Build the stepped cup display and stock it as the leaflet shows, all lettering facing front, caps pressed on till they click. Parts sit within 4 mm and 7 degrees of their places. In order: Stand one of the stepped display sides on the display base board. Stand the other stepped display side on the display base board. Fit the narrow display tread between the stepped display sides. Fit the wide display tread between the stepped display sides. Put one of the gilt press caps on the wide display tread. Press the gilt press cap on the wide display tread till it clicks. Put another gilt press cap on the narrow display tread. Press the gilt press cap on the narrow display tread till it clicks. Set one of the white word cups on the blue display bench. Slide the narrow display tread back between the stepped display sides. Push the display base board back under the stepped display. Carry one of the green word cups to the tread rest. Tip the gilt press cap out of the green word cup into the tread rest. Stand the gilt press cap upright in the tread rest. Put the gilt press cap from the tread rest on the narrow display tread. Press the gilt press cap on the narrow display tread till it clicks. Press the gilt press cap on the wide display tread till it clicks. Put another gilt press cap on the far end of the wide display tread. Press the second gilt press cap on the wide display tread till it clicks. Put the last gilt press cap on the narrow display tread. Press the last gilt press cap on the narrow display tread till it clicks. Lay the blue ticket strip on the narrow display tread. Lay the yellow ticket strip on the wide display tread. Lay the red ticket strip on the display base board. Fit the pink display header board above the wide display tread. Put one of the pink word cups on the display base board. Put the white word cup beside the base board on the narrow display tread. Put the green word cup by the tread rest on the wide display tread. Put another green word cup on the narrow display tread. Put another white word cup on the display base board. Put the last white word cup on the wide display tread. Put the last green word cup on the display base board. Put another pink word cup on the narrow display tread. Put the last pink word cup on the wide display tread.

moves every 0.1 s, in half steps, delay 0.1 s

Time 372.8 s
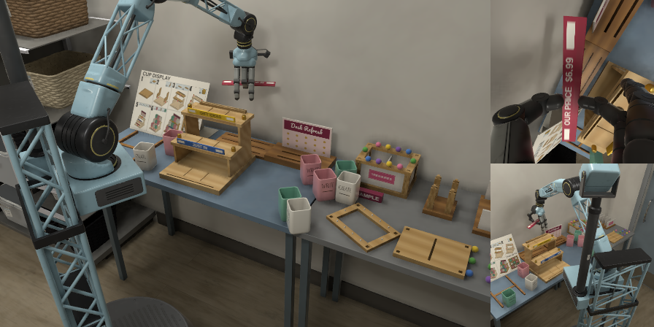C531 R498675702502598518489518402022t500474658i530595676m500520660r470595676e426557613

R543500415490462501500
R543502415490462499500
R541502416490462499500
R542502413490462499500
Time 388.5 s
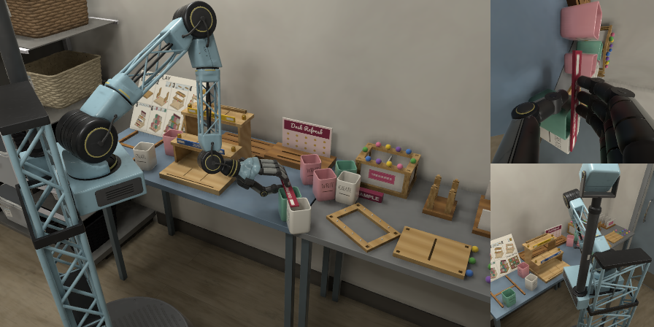C531 R526727588589544511544410506012t500482676i530516678m500517678r470518678e457589619

Rt500505500i500495500m500495500
Rt500505500i500495500m500495500
Rt500499500i500494500m500501500
Rt500505498i500498499m500497499r500497499
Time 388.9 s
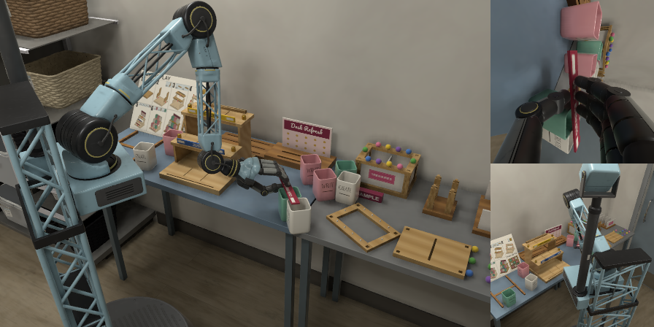C531 R526727588589544511544410506005t500486676i530511679m500515679r470520678e457589620

Rt500514493i500494497m500492496r500491497
Rt500523489i500491495m500487495r500487496
Rt500524487i500489494m500486494r500485495
Rt500521489i500488495m500485494r500484494
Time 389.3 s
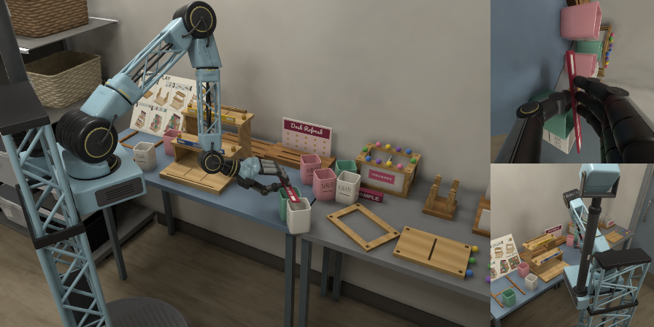C531 R526727588589544511543410506002t500489675i530510678m500514678r470519678e457589620

Ri500488495r500483494
hold
Rt500519490
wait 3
R498494498
